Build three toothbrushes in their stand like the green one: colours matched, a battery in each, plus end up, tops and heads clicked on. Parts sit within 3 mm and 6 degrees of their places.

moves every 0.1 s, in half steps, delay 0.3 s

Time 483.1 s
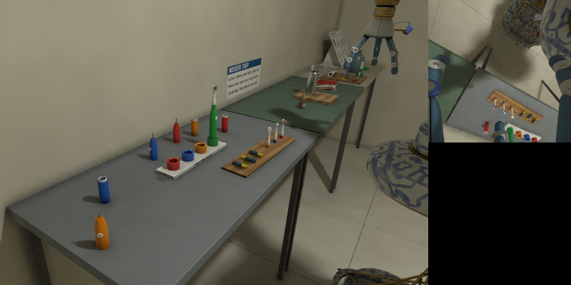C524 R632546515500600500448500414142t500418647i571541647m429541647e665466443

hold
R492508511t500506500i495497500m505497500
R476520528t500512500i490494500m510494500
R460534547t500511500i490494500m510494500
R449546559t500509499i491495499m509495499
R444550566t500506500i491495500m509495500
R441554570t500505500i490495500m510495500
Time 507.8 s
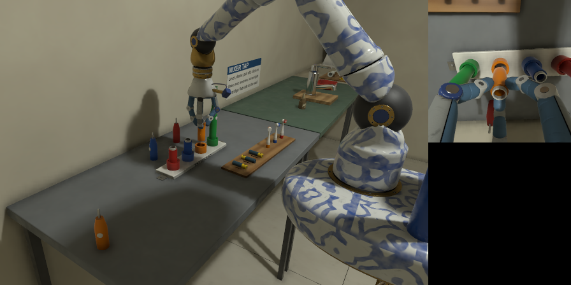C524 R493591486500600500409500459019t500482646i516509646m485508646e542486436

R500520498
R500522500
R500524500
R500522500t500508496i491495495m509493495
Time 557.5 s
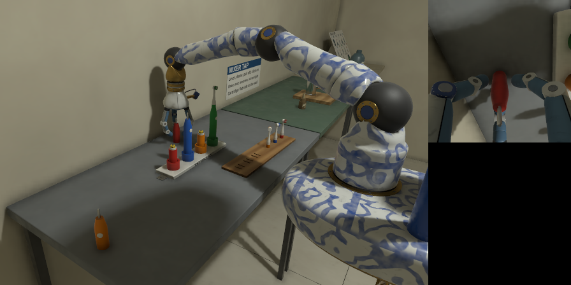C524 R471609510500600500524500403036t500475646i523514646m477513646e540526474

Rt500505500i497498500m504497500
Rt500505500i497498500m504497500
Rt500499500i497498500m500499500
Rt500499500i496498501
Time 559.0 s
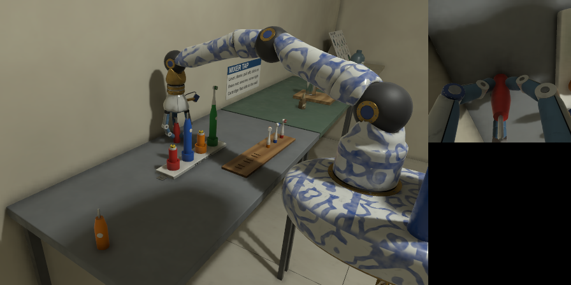C524 R471611510500600500524500403018t500485646i516509645m485509646e540527474

R500472492500548500500
R499464485500558500500t500522487i473486482m529484480
R500456478500558500500t500525485i470484478m532482476
R500448471500558500500t500528482i467482474m534480472
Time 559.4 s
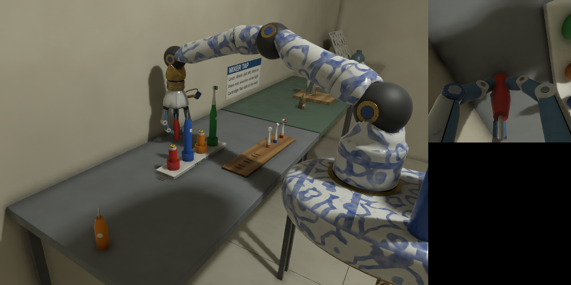C524 R470606509500600500507500400018t500485646i516509645m485509646e540525473

R498444467502558500500t500529481i466481472m536479470
R499442463502558500500
R500442459500558500500
R500444459500560502500
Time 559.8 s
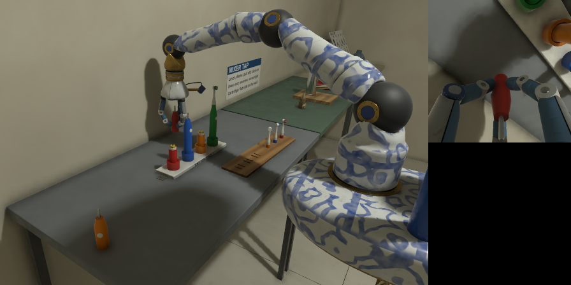C524 R470597504500600501464501407018t500485646i516509645m485509646e541517470

R500448459500558502500
R500454459500558502500e509464475
R500462459500558500500
R502468460500558500500
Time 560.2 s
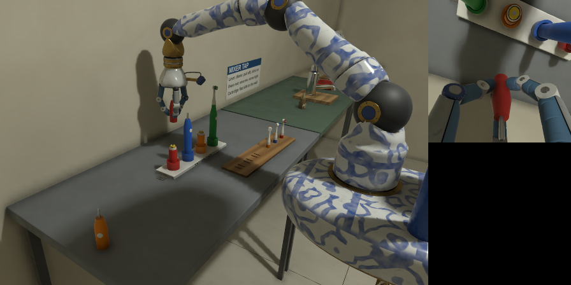C524 R470585496499600502428501431018t500485645i516509645m485509646e542505463

R502470460500558502500
R504476462498558502500
R504480462498558502500
R502484462500558502500t500528482i466482473
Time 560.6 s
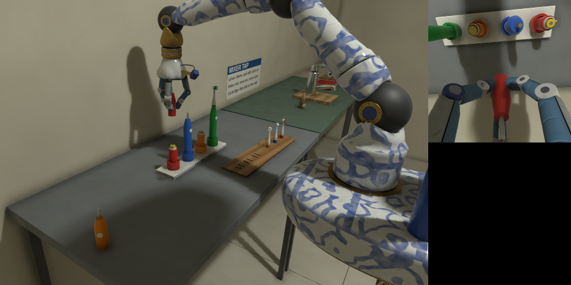C524 R470577487500600503405501467018t500485645i516509645m485509646e544498457

R504488462500558502500
R504492462498558500500
R505494464498558500500
R505498464498558500500
